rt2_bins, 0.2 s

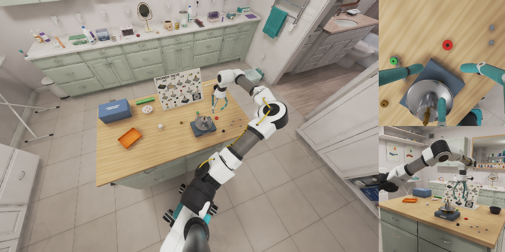R 209 -727 1060, 1 0 -100, -84 54 -1, 72, tips 0 -43 200, 37 21 200, -36 21 200. Base. Head -59 58. Camera 54 -72 1838, 27 -45 -85, -85 -52 0

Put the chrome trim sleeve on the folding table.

0 140 159 145 129 128 114 150 128 128 128 128 128 128 128 128 128 128 128 128 128 128
